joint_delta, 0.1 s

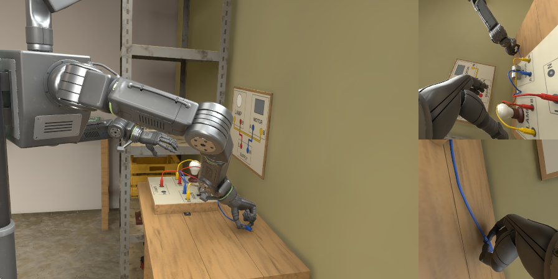R joints 73 57 -118 94 19 -61 76, 506 -409 7, -7 -49 -87, 99 -14 0, 2, tips 15 29 90, 15 48 92, 6 37 53, -8 34 48, -18 34 44. L joints 27 36 -52 118 23 -33 -16, 498 8 162, 69 -20 -70, -16 90 -42, 81, tips 13 10 103, 18 -89 104, 3 -90 105, -11 -90 102, -24 -88 86. Torso joints 773. Base. Camera -267 -942 492, 71 67 -21, 69 -72 7

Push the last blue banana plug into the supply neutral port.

R541541517567536478462499t500506496i501493496m500501499r500501499l500500500 B500500500
